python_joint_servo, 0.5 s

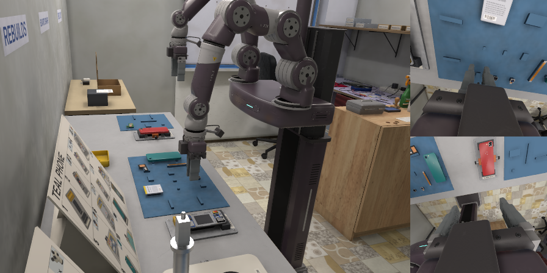R joints 8 0 15 121 0 44 -8, 345 -228 283, 0 0 -100, 0 -100 0, 94. L joints 4 31 39 96 -3 13 -1, 402 214 54, 1 1 -100, 0 -100 -1, 21. Torso joints 754. Base. Camera 690 1092 534, -32 -88 -35, -94 32 6
right.servo_j([0.136, 0.000, 0.256, 2.118, -0.001, 0.769, -0.135])
right.gripper.move(0.094)
left.servo_j([0.067, 0.537, 0.686, 1.678, -0.045, 0.233, -0.020])
left.gripper.move(0.021)
torso.move(0.754)
base.move(0.000, 0.000, 0.000)

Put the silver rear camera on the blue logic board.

right.servo_j([0.136, 0.001, 0.256, 2.117, 0.000, 0.769, -0.136])
left.servo_j([-0.256, 0.481, 0.754, 1.784, -0.018, 0.114, 0.276])
